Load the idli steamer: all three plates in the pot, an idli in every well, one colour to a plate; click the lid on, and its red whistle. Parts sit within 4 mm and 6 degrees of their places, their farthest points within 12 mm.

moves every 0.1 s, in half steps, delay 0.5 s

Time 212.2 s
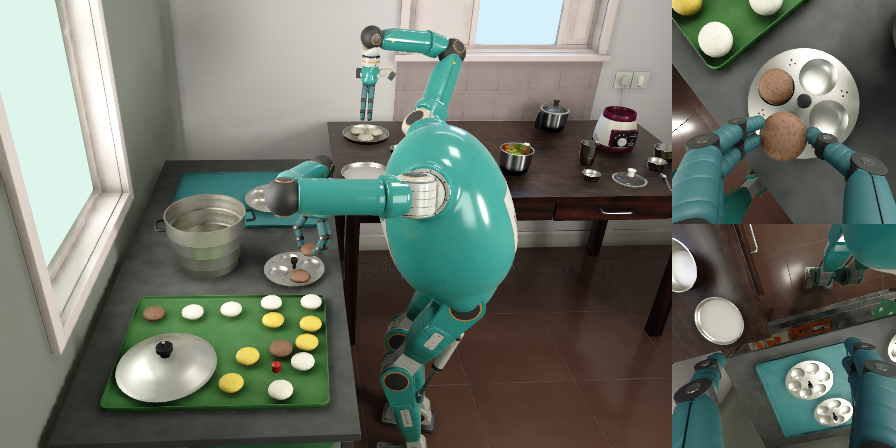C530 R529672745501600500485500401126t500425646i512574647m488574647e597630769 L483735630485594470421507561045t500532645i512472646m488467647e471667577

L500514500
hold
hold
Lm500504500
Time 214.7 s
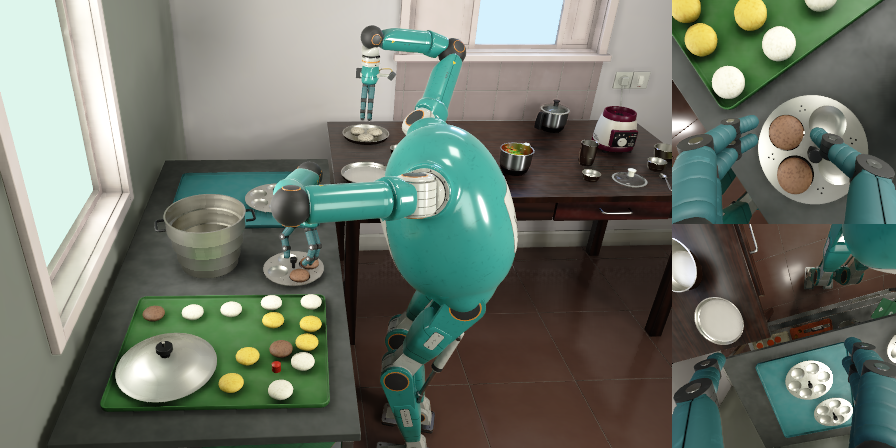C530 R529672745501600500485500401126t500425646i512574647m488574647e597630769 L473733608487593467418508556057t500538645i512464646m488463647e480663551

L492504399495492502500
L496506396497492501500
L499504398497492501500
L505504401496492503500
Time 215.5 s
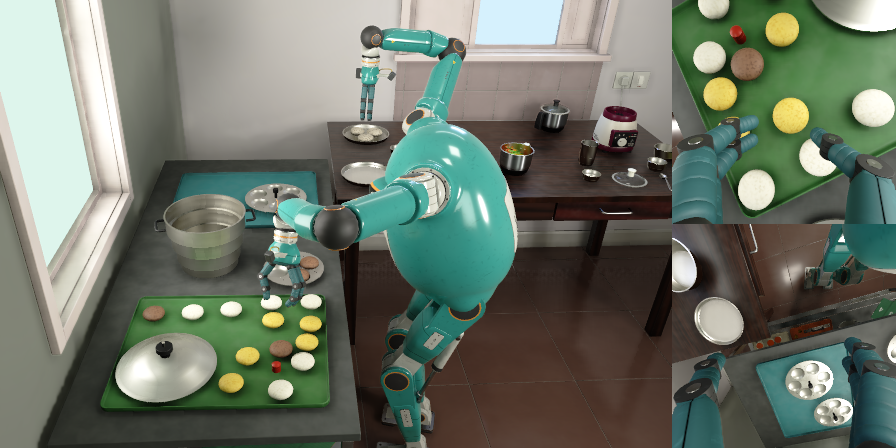C530 R529672745501600500485500401126t500425646i512574647m488574647e597629769 L466735563490592461411509545057t500538645i512464646m488463647e508657523

L503520470499498502500
L501512487
hold
L500500500
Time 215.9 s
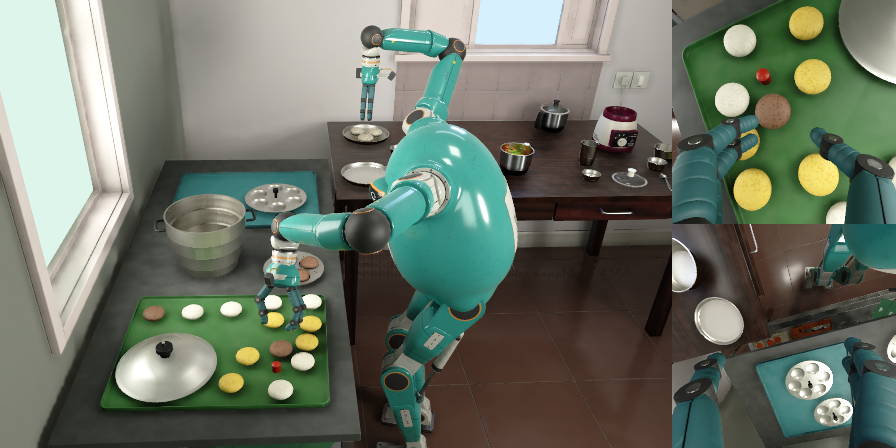C530 R529672745501600500485500401126t500425646i512574647m488574647e597629769 L468737542491590458409510539057t500538645i512464646m488463647e521654517

hold
L500502500t500504501i500495501m500496500
L502514501
L504526502i500496500m500497500
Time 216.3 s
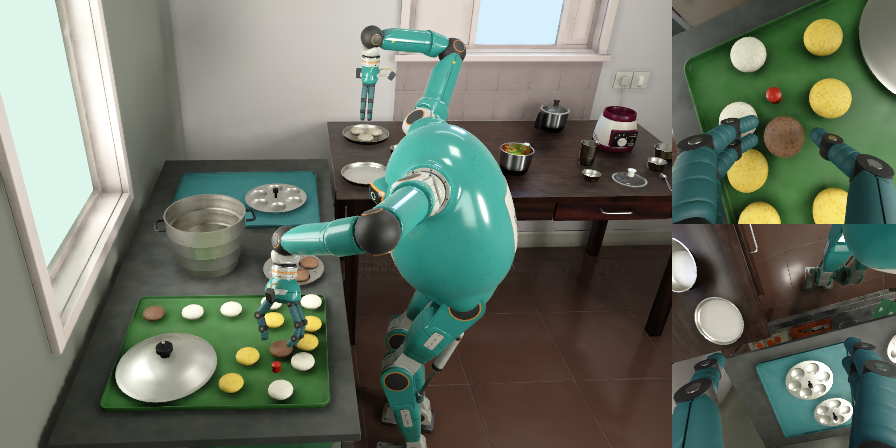C530 R529672745501600500485500401126t500425646i512574647m488574647e597629769 L468740536491590457408509538057t500538645i512464646m488463647e523653516

L504528502
L503526504
L502516501
hold
hold
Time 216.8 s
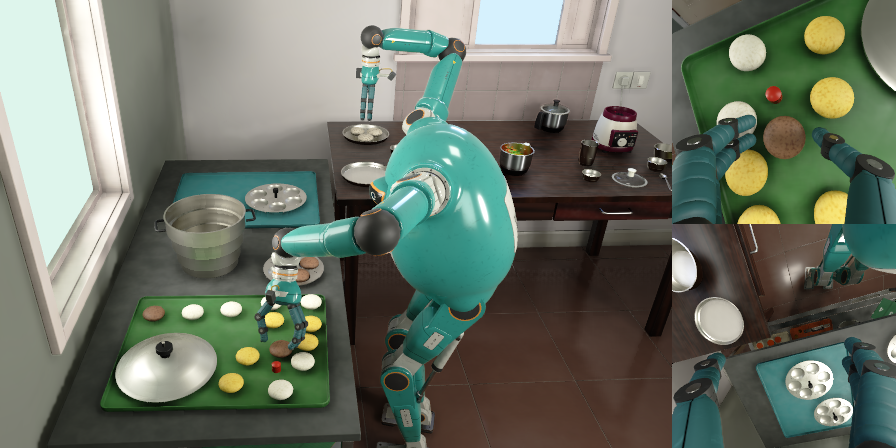C530 R529672745501600500485500401126t500425646i512574647m488574647e597629769 L469743536491590457408509538063t500541646i512460647m488460647e522654516

hold
Lt500492500i500508500m500508500
Lt500498500i500501500m500501500
Lt500496499i500503499m500503499
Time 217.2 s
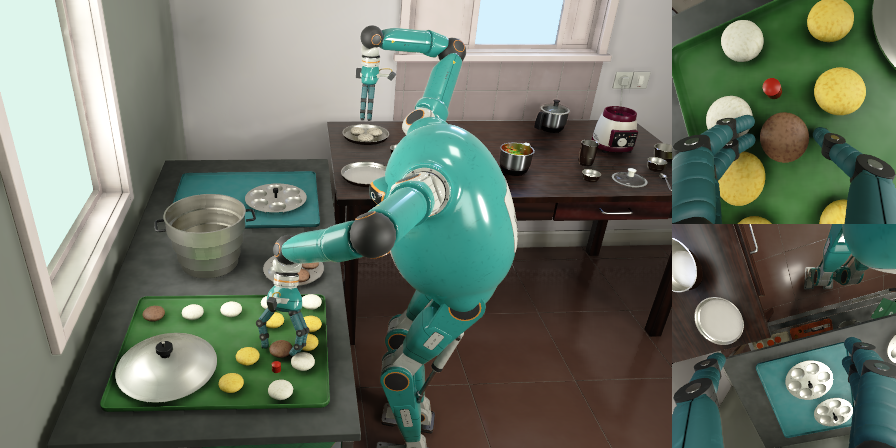C530 R529672745501600500485500401126t500425646i512574647m488574647e597629769 L469746536491590457408509538064t500541646i512460647m488460647e521656516

Lt500495500i500505500m500505500
Lt500495500i500505500m500505500
Lt500495500i500505500m500505500
Lt500496500i500505500m500505500
Lt500497499i500501500m500502499
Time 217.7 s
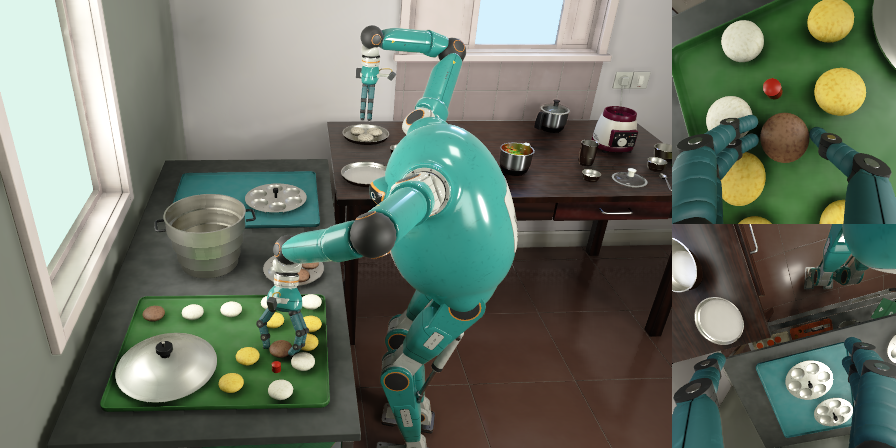C530 R529672745501600500485500401126t500425646i512574647m488574647e597629769 L469746536491590457408509538057t500538646i512463647m488463647e521656516

L501492503t500497499i500501500m500503499
L498480508500502500500t500495499i500501500m500504499
L496468522500506500500
L495464544500510500500t500496500
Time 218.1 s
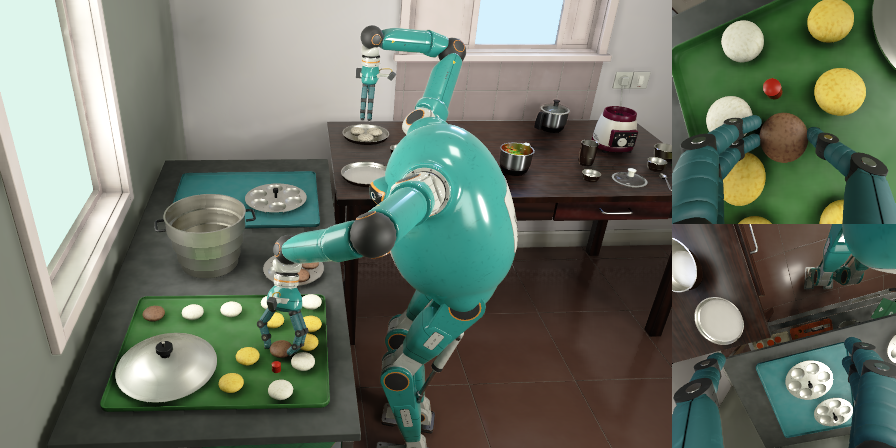C530 R529672745501600500485500401126t500425646i512574647m488574647e597629769 L469746536491590457408509538048t500533646i512468646m488467647e521656516

L495466568500516500500
L491474586501522498500e454506523
L489484594501524498500e440510529
L491490595500524500500e434514533
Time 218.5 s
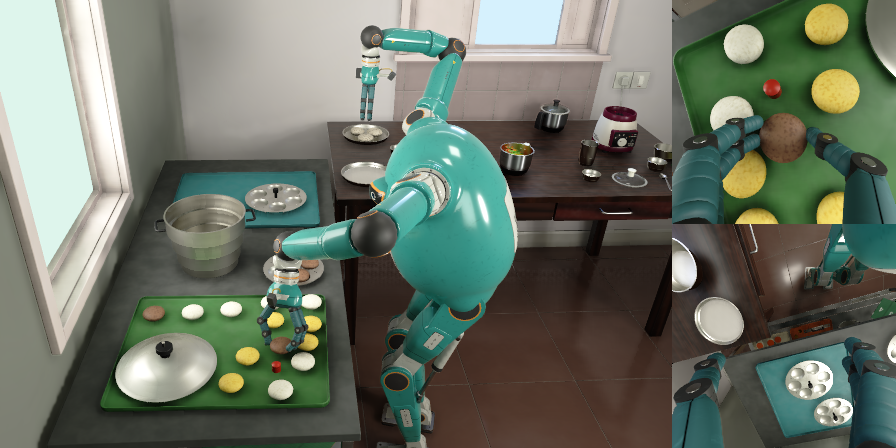C530 R529672745501600500485500401126t500425646i512574647m488574647e597629769 L469742538490590458409509540046t500532645i512470646m488467646e521655516

L491494595500524500500e433514539
L490498597500524500500e430516546
L490498597502522501500e432516552
L490500597502524501500e433518559
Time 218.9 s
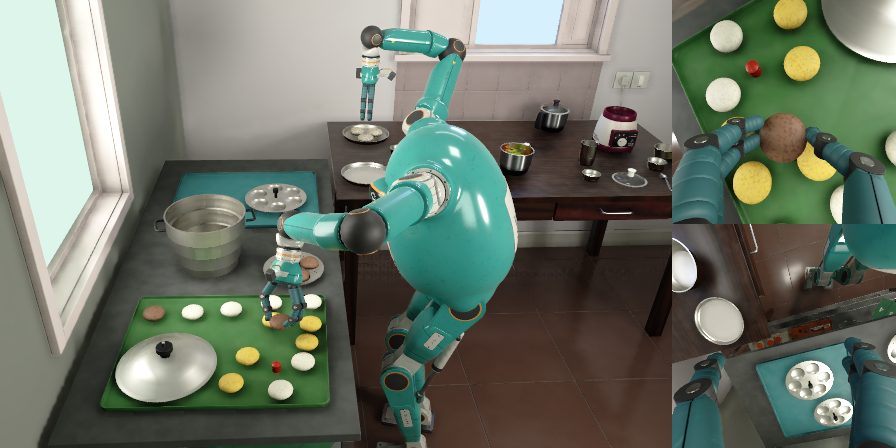C530 R529672745501600500485500401126t500425646i512574647m488574647e597630769 L467736556485590460416510554046t500531646i512470646m488467646e512656520

L493502596501524498500e435518564
L491496595500524500500
L490498597500524500500
L490498597503524499500
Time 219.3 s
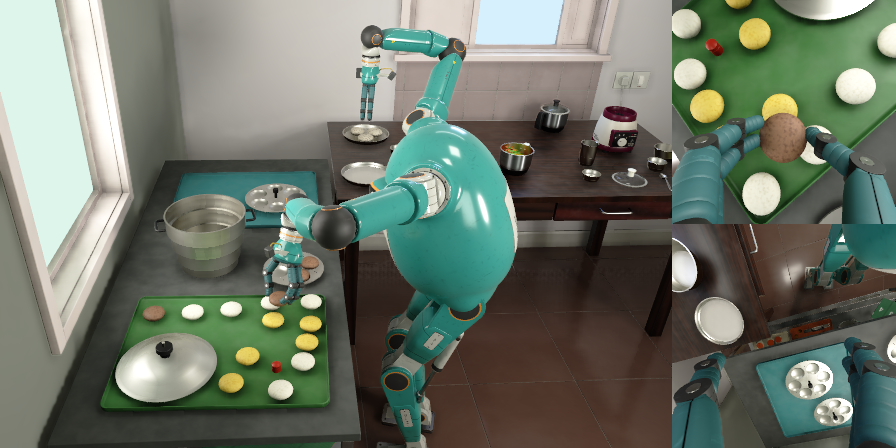C530 R529672745501600500485500401126t500425646i512574647m488574647e597630769 L465735578477590463427509568046t500531646i512470646m488467646e497659531

L491498589502522501500
L492500578500520500500
L493500563500516500500e477500553
L494498546502512501500
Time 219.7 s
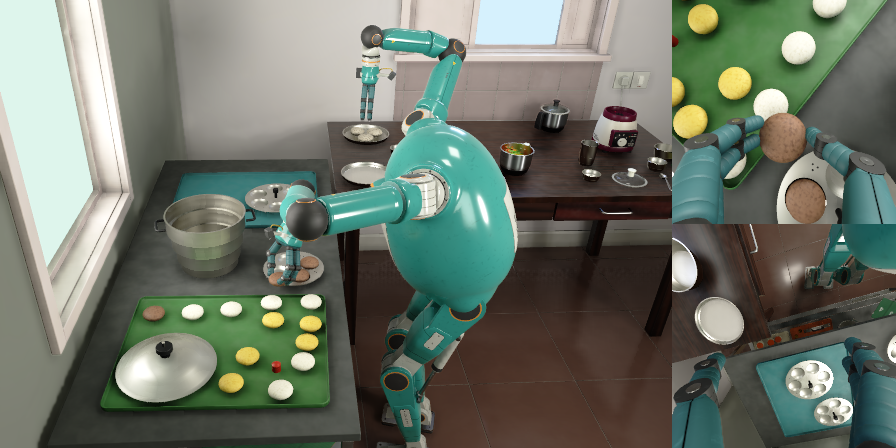C530 R529672745501600500485500401126t500425646i512574647m488574647e597630769 L463735599471590468441510580046t500531646i512470646m488467646e483663546

L497498525
L500502509
L499500502500502500500
L500500500
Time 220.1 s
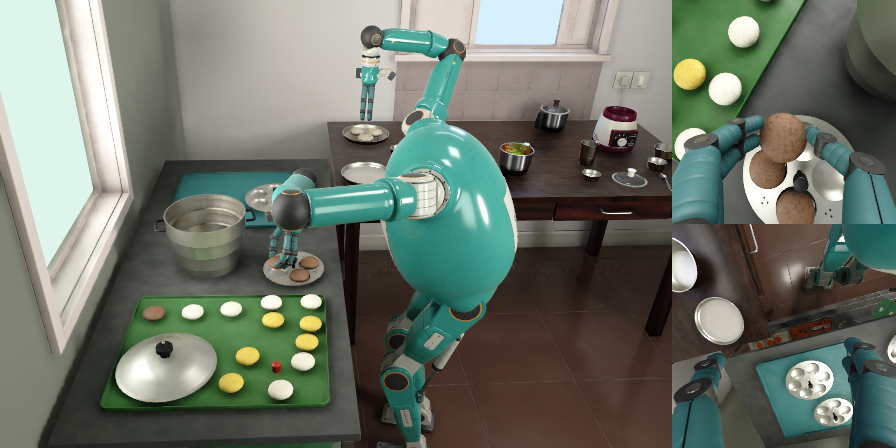C530 R529672745501600500485500401126t500425646i512574647m488574647e597630769 L461735617466590472454510588046t500531646i512470646m488467646e475665560

hold
L500506500
L500518500
L498530499
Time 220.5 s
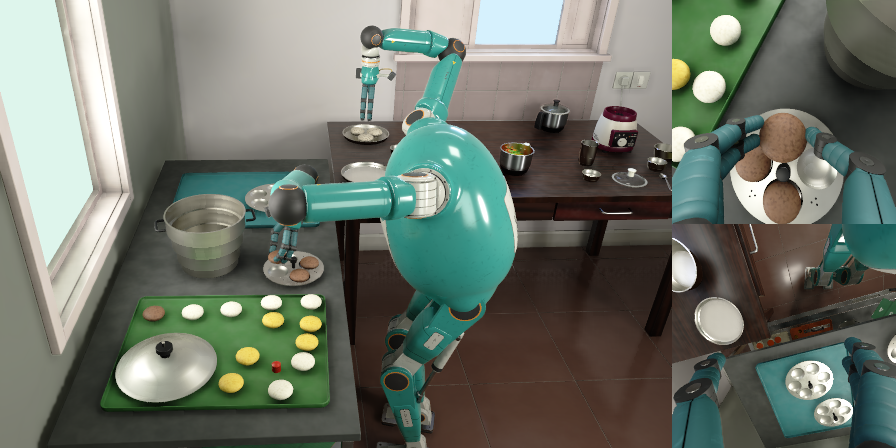C530 R529672745501600500485500401126t500425646i512574647m488574647e597630769 L460734620465590474457509590046t500531646i512470646m488467646e475665563

L497540501
L497540501
L499532502
L500520500
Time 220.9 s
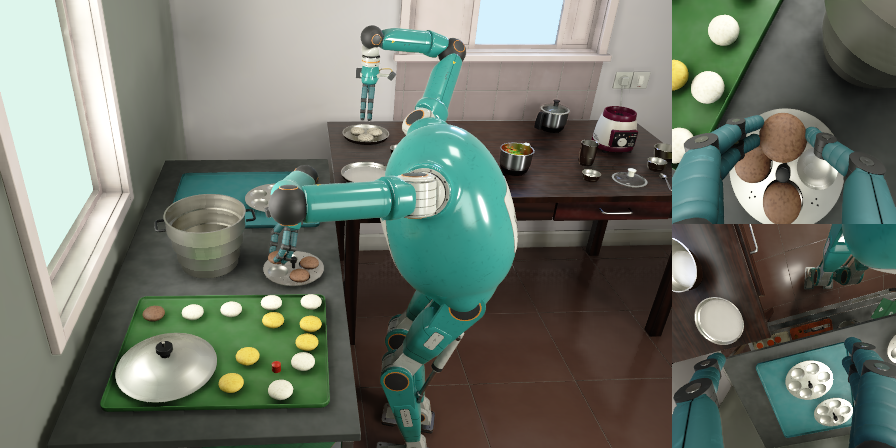C530 R529672745501600500485500401126t500425646i512574647m488574647e597630769 L460736620465590474457509590046t500531646i512470646m488467646e474666563

L500508500
hold
hold
Lt500499500m500502500
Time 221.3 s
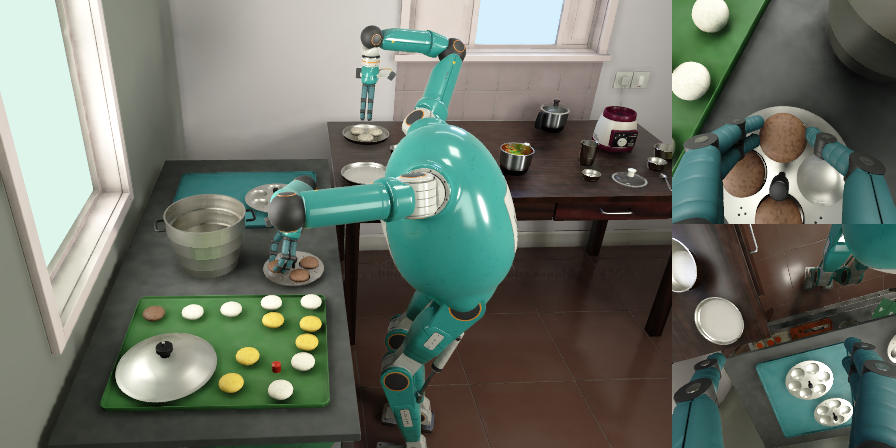C530 R529672745501600500485500401126t500425646i512574647m488574647e597630769 L460744621465590474457509590046t500531646i512470646m488467646e474671564

Lt500501500m500501500
Lt500502500i500498500m500499500
Lt500503500i500497500m500497500
Lt500504500i500495500m500496500
Lt500505500i500495500m500496500
Lt500505500m500499500
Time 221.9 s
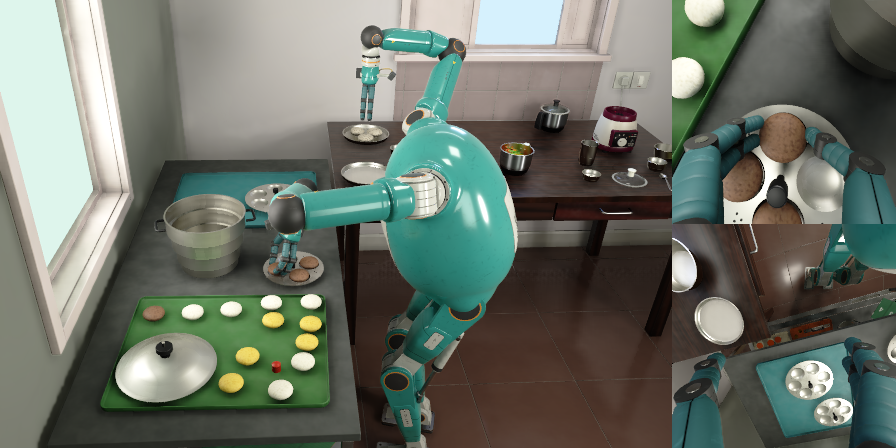C530 R529672745501600500485500401126t500425646i512574647m488574647e597630769 L460745621465590474457509590046t500531646i512470646m488467647e474672564

Li500498500m500501500
Lt500504500
hold
L497494496
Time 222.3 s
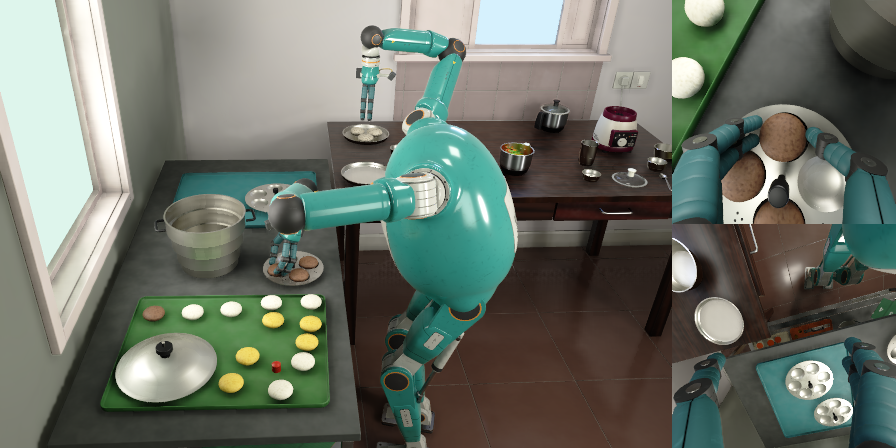C530 R529672745501600500485500401126t500425646i512574647m488574647e597630769 L460745621465590474457509590051t500534646i512467646m488464647e474672564

L494478493
L483464481500504500500i500499500
L464460459499510502500t500499500
L447470438499516502500
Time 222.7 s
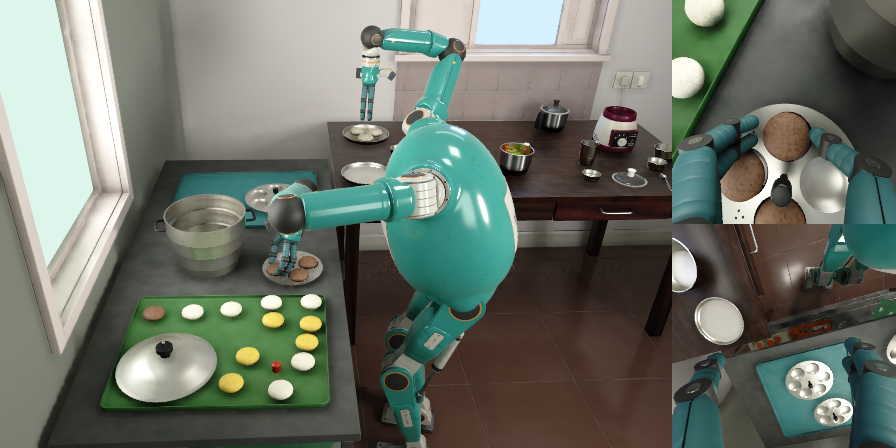C530 R529672745501600500485500401126t500425646i512574647m488574647e597630769 L460745621465590474457509590056t500537645i512465646m488464647e474672564

L436484426499518502500
L430496423498520504500t500499500e541480431
L426500423498520504500e541482440
L422498426498520504500
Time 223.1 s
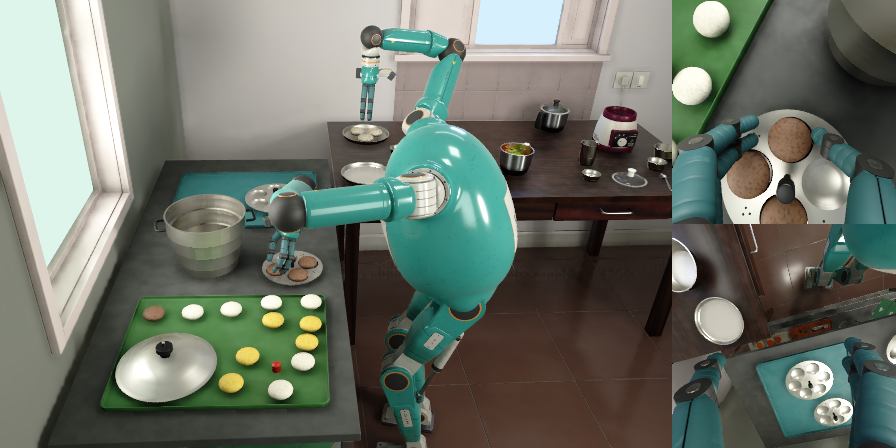C530 R529672745501600500485500401126t500425646i512574647m488574647e597630769 L457740618464590475459509591058t500539645i512465646m488464647e476667558

L416498430498522504500
L416504434498522504500
L412500439500522504500
L410498447500520504500
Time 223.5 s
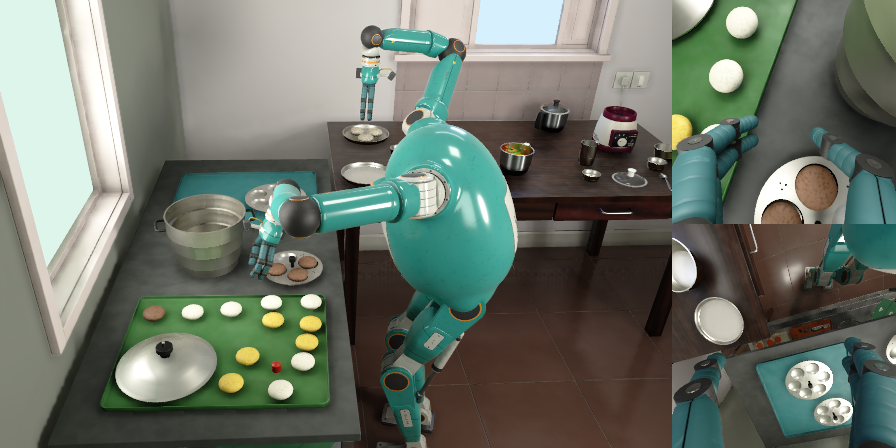C530 R529672745501600500485500401126t500425646i512574647m488574647e597630769 L442737602459589480472509596057t500538645i512464646m488464647e485662543

L407498450498520504500
L406500456498522504500
L404502459500522504500e479512521
L406504465500520504500
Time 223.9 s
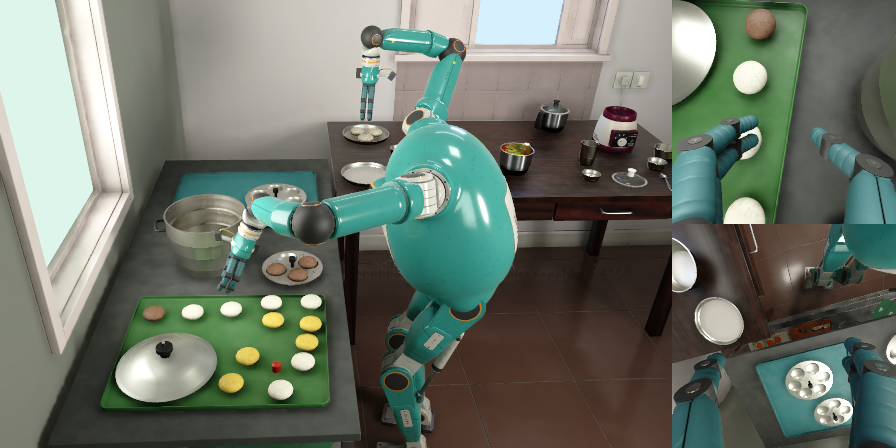C530 R529672745501600500485500401126t500425646i512574647m488574647e597630769 L423736586454588486487510599057t500538645i512464646m488464647e491662536

L412508470498518504500
L430514476498514504500
L458518487499508502500
L481516493499504502500
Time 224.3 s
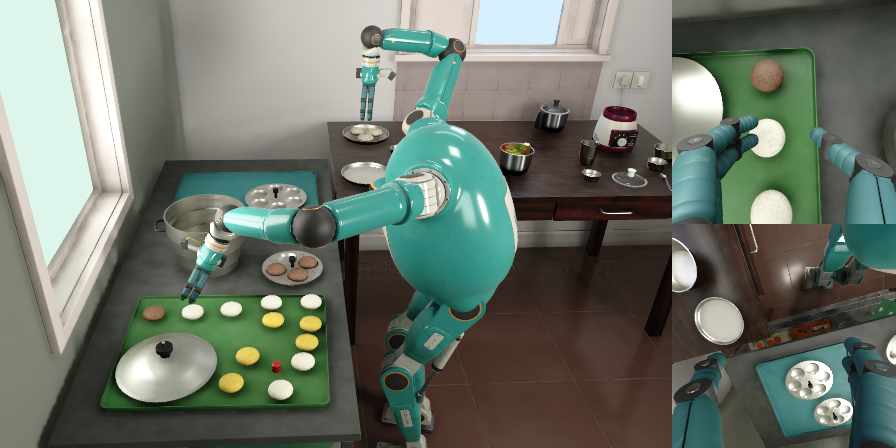C530 R529672745501600500485500401126t500425646i512574647m488574647e597630769 L402736576451587493503510599057t500538645i512464646m488464647e488664538

L492508498
L498502499
hold
hold
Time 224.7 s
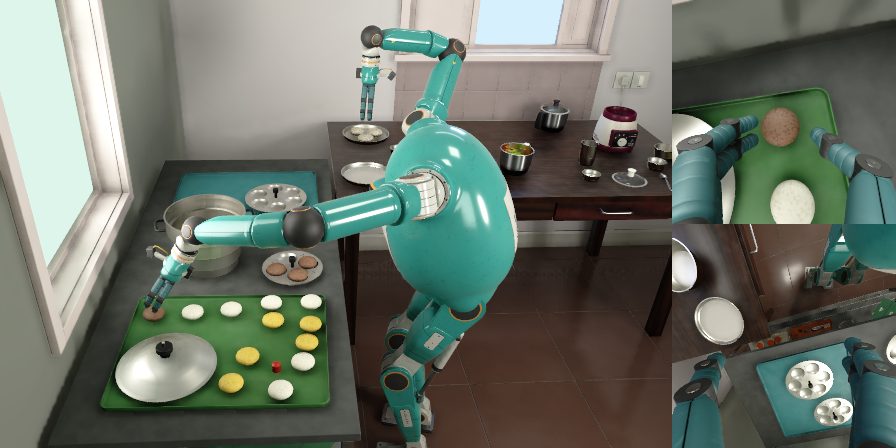C530 R529672745501600500485500401126t500425646i512574647m488574647e597630769 L385738570448585498514511598057t500538645i512464646m488464647e483670546

L501512498t500504500i500495500m500496500
L501522498
L500526500t500503500i500496500
L500522500
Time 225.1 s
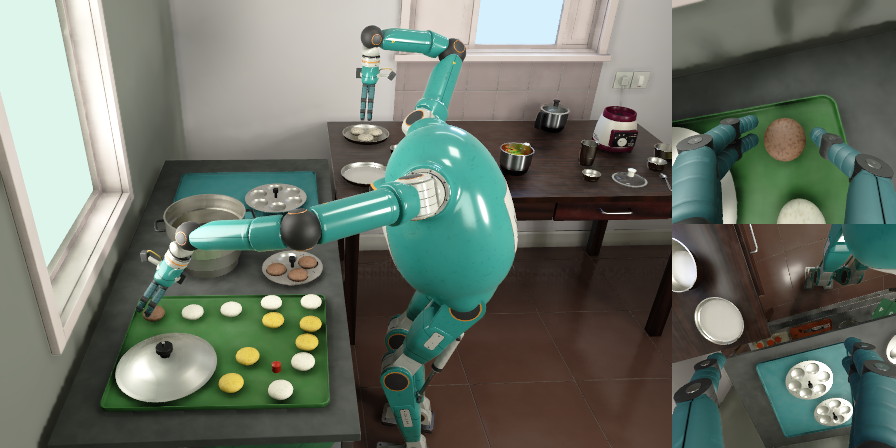C530 R529672745501600500485500401126t500425646i512574647m488574647e597630769 L383740569447585499516511598057t500538645i512464646m488464647e482671546

L500512500
L501504498
hold
hold
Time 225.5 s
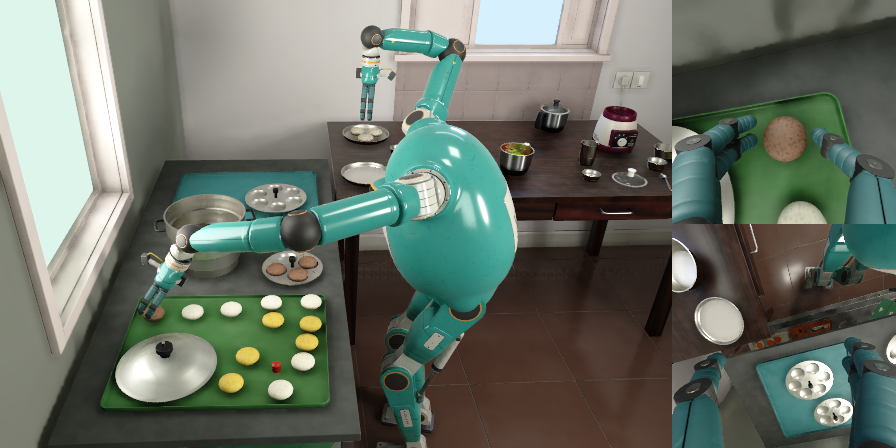C530 R529672745501600500485500401126t500425646i512574647m488574647e597630769 L383743569448585499515511598063t500541645i512461646m488461647e482673547

Lt500496500i500504500m500504500
Lt500489500i500511500m500511500
Lt500496500i500503500m500503500
Lt500498500i500502500m500502500
Lt500499500i500505500m500501500
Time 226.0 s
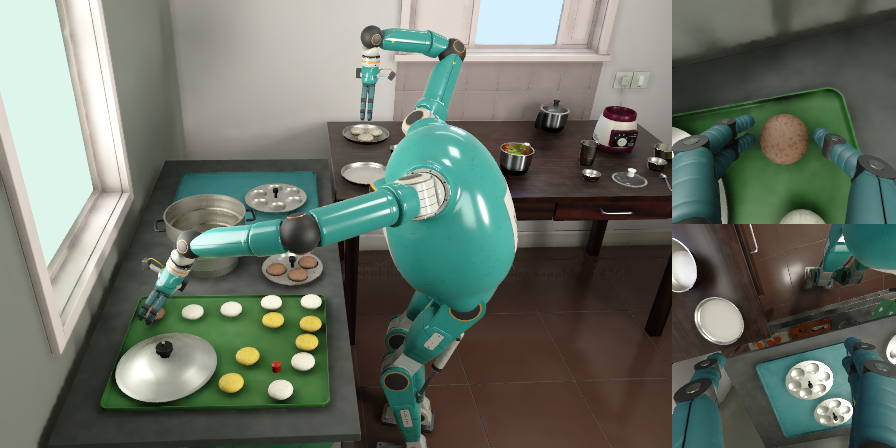C530 R529672745501600500485500401126t500425646i512574647m488574647e597630769 L383745569447585499515511598064t500541645i512460646m488460647e482674547

Lt500496500i500503500m500504500
Li500503500
Lt500499500m500501500
Lt500497499i500502499m500503499
Li500502500
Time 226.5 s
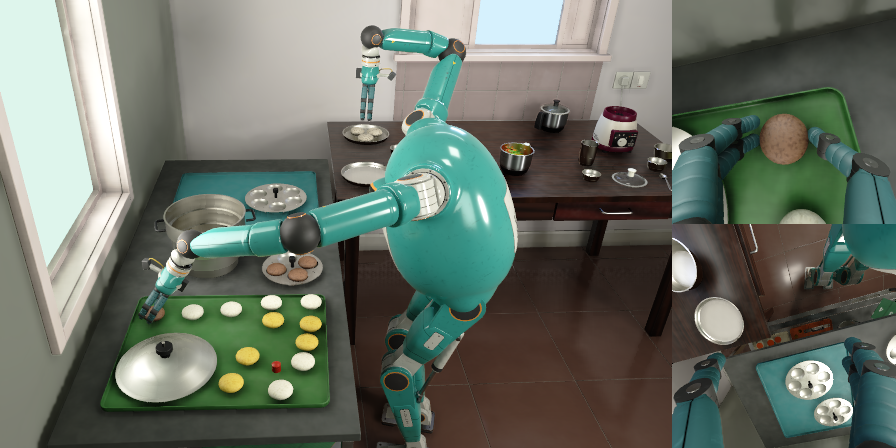C530 R529672745501600500485500401126t500425646i512574647m488574647e597630769 L383745569447585499515511598053t500536646i512465646m488465647e482674547

L500498500i500503500m500504499
L501484503500502500500
L508470506500504500500t500497500
L529460514500510500500
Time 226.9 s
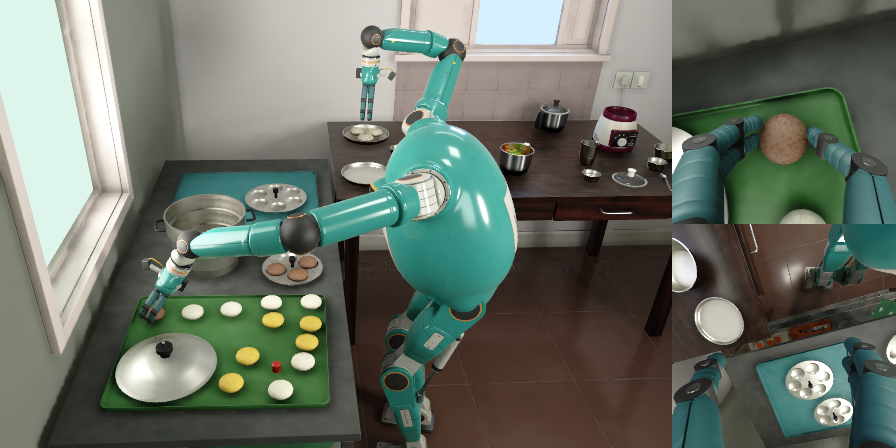C530 R529672745501600500485500401126t500425646i512574647m488574647e597630769 L383745569447585499515511598049t500534646i512469646m488467647e482674547

L551458524500518500500
L571468533500526500500
L582482541501532498500
L587492545501532498500
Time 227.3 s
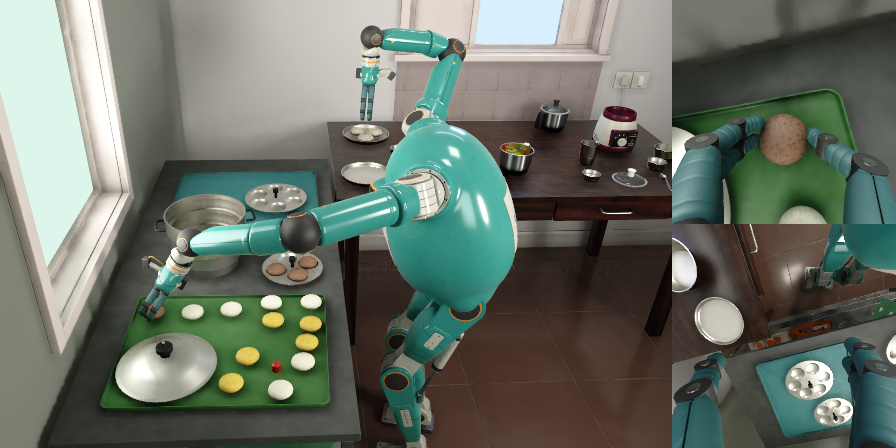C530 R529672745501600500485500401126t500425646i512574647m488574647e597630769 L384742570447585499517511598046t500533645i512471646m488467646e483672545

L588498548501534498500e538476465
L584500551501534498500
L583500554501534498500
L579500557501534498500
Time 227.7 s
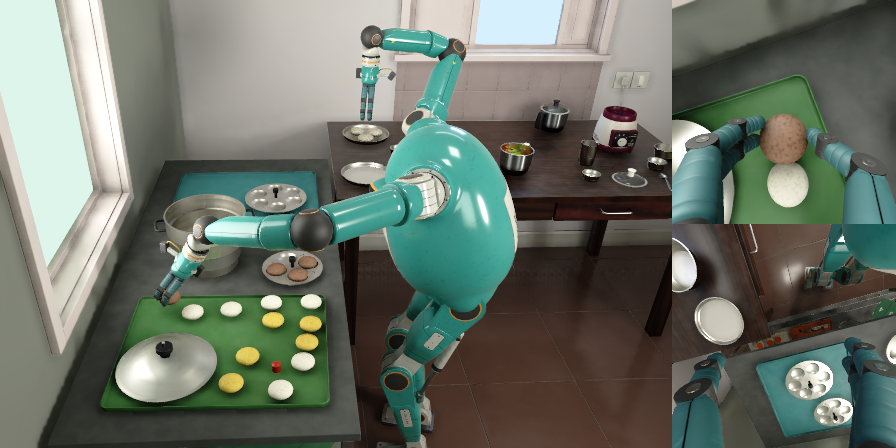C530 R529672745501600500485500401126t500425646i512574647m488574647e597630769 L399735577448585509534512593046t500533646i512472646m488467646e491665535

L578498561502534501500
L574500563502534501500
L572500563501534498500
L572500567499534497500
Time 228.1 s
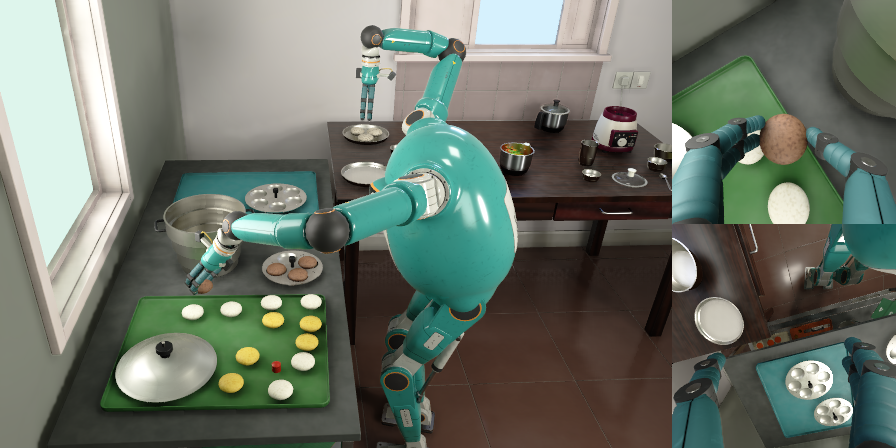C530 R529672745501600500485500401126t500425646i512574647m488574647e597630769 L418735588452585521557511581046t500533646i512472646m488467646e499661528

L570500568501532498500e489498510
L568500572501534498500e486496511
L565498573500534500500e479502517
L563496574500532500500e474504523
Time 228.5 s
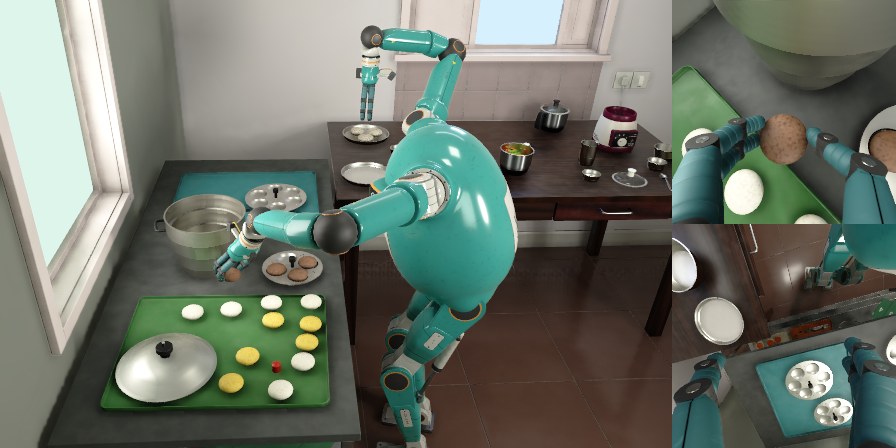C530 R529672745501600500485500401126t500425646i512574647m488574647e597630769 L435735602459585534576511564046t500533646i512472646m488467646e502660526

L564506572501532498500e468514525
L554494569502530501500e469506528
L551502561501526498500e468510531
L533494547500520500500
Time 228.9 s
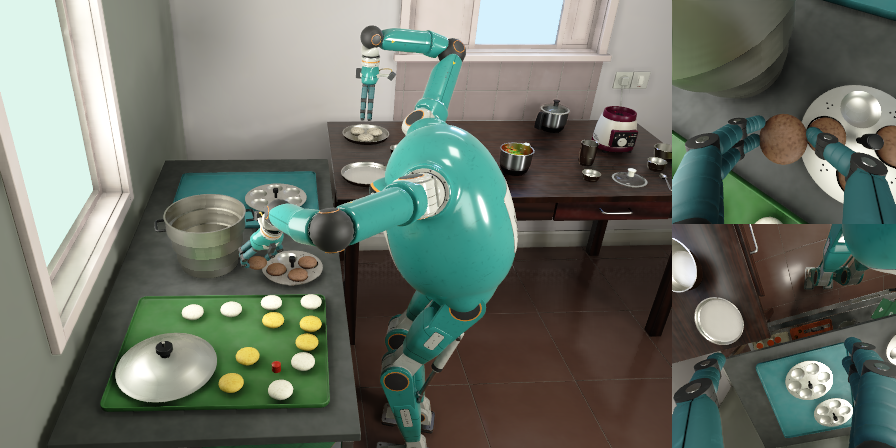C530 R529671745501600500485500401126t500425646i512574647m488574647e598629769 L450734618469585543590512542046t500533646i512472646m488467646e499660529

L522502528501514498500
L511500514
L503500504
hold
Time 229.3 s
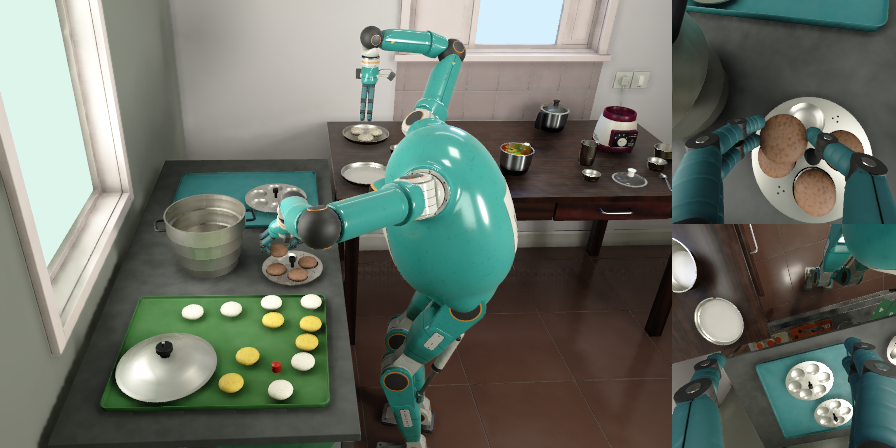C530 R529671745501600500485500401126t500425646i512574647m488574647e597630769 L463734633479585548597512521046t500533646i512472646m488467646e492662535

hold
L500514504
L498528508
L499536506
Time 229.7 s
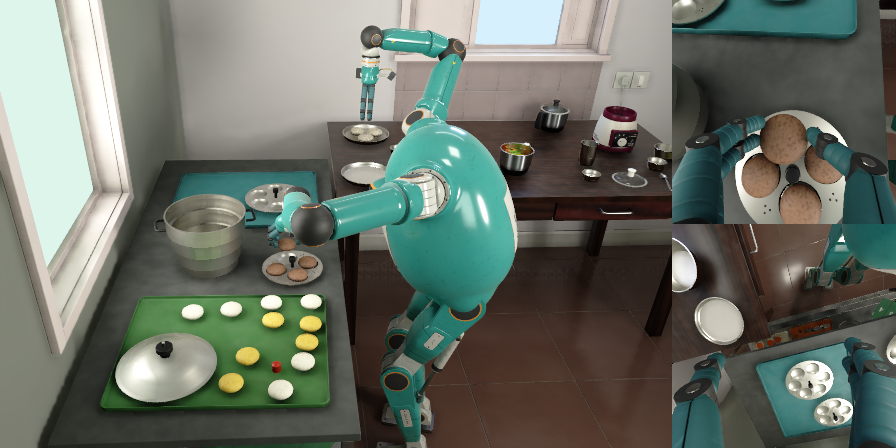C530 R529672745501600500485500401126t500425646i512574647m488574647e597630769 L467734637483585550598511515046t500533646i512472646m488467646e489663538

L500538504
L502534501
L500526500
L500516500
hold
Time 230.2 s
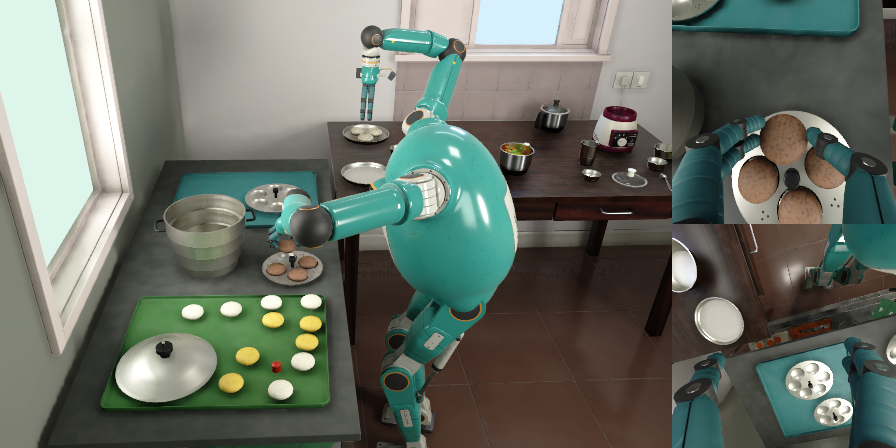C530 R529672745501600500485500401126t500425646i512574647m488574647e597630769 L467739638483585550598511515046t500533646i512472646m488467646e488666539

L501502498
hold
hold
Lt500498500m500502500
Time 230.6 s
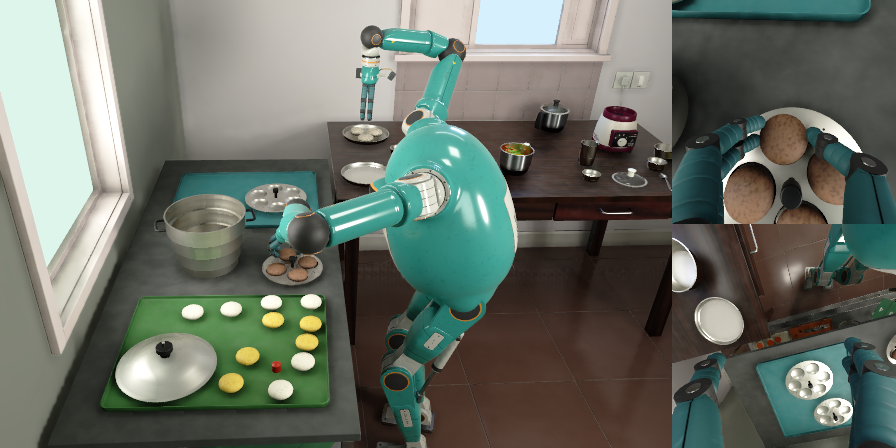C530 R529672745501600500485500401126t500425646i512574647m488574647e597630769 L467745639483585550598511515046t500532645i512472646m488467646e487670540

Lt500501500m500501500
Lt500502500i500498500m500498500
Lt500503500i500497500m500497500
Lt500504500i500495500m500496500
Lt500504500
